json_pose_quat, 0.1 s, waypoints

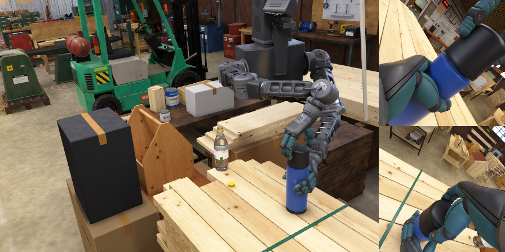R 703 -221 1511, -1 2 -100, 12 -99 -2, 67, tips 16 4 124, 24 85 125, 6 86 126, -10 43 56. L 702 -242 1396, 13 -97 -22, -99 -13 0, 52, tips 15 -18 123, 21 -91 126, 4 -79 125, -12 -85 122. Base. Camera 1625 -766 2090, -90 17 -40, 22 97 -8
{"right": {"position": [0.703, -0.221, 1.511], "rotation": [0.010, -0.998, -0.061, 0.006], "gripper": 0.067, "thumb": [0.016, 0.004, 0.124], "index": [0.024, 0.085, 0.125], "middle": [0.006, 0.086, 0.126], "ring": [-0.010, 0.043, 0.056]}, "left": {"position": [0.702, -0.242, 1.396], "rotation": [0.412, 0.589, -0.514, 0.469], "gripper": 0.052, "thumb": [0.015, -0.018, 0.123], "index": [0.021, -0.091, 0.126], "middle": [0.004, -0.079, 0.125], "ring": [-0.012, -0.085, 0.122]}, "base": [0.000, 0.000, 0.000]}

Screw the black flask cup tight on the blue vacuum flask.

{"right": {"position": [0.703, -0.221, 1.512], "rotation": [0.003, -0.998, -0.066, 0.005], "gripper": 0.080, "thumb": [0.016, -0.003, 0.124], "index": [0.024, 0.095, 0.125], "middle": [0.006, 0.095, 0.126], "ring": [-0.010, 0.042, 0.058]}, "left": {"position": [0.702, -0.242, 1.395], "rotation": [0.406, 0.591, -0.517, 0.468], "gripper": 0.038, "thumb": [0.015, -0.043, 0.118], "index": [0.021, -0.081, 0.127], "middle": [0.004, -0.069, 0.123], "ring": [-0.012, -0.080, 0.121]}}
